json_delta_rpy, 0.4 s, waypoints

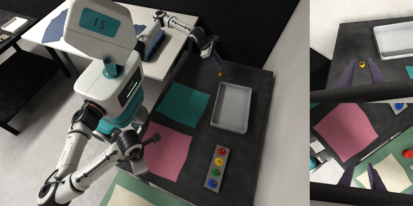R 349 -299 167, 0 0 -100, 70 -71 0, 40. L 491 451 81, 63 6 -77, 9 -100 0, 40. Base. Camera 546 -437 945, -30 47 -83, 90 43 -8

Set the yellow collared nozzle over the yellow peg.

{"right": {"position": {"x": -0.1, "y": 0.1, "z": 0.1}}, "left": {"position": {"x": 13.4, "y": 2.1, "z": -59.7}, "rotation": {"roll": 0.1, "pitch": -0.7, "yaw": 0.0}}}
